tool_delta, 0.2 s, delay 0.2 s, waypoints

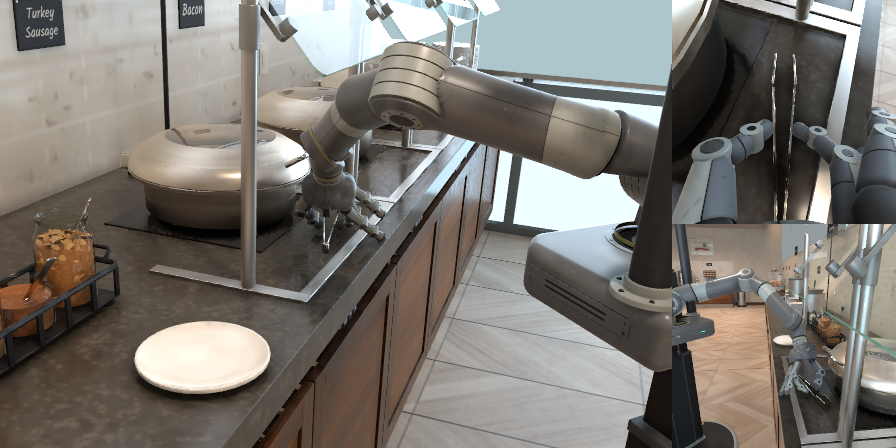R 13 549 1498, 5 79 61, 100 -1 -7, 23, tips 0 -26 175, 30 111 168, 0 20 176, -30 114 166. Camera 574, 2 35 94, 100 -5 0

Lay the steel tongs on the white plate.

R502500497500500500481t500505499i500491505m500493499r500495504
